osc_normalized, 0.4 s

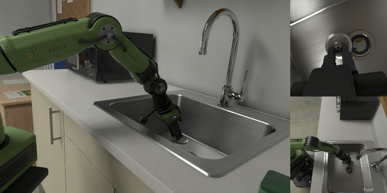R 399 -483 68, 27 -42 -87, -84 -55 0, 19. Camera -378 -429 419, 96 9 -26, 12 -99 7

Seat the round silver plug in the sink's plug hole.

[-0.221, -0.228, -0.142, 0.000, 0.000, 0.000, 1.00]
